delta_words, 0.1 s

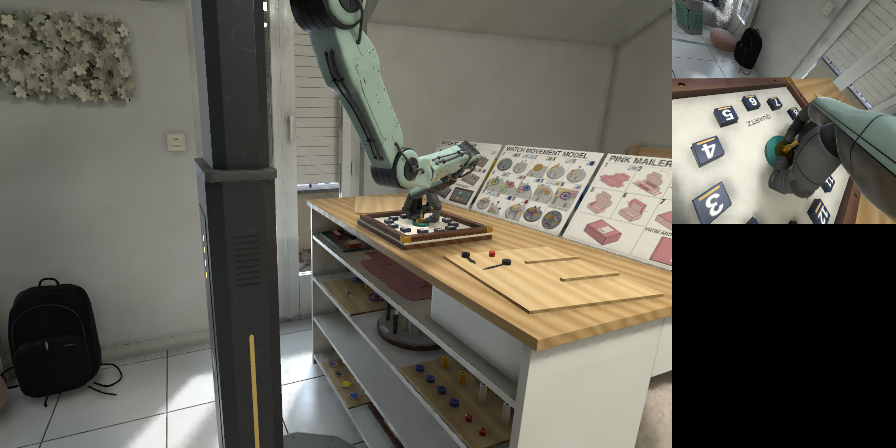R 287 340 1319, 0 100 0, -78 0 63, 15, tips 23 32 129, 23 78 131, 8 52 90, -13 48 80. Base. Camera 371, 0 25 97, 100 0 0

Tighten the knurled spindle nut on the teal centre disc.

R right 1 down 1 cw 11 close 4t500502499i500497499m500500500r500500499 B500500500
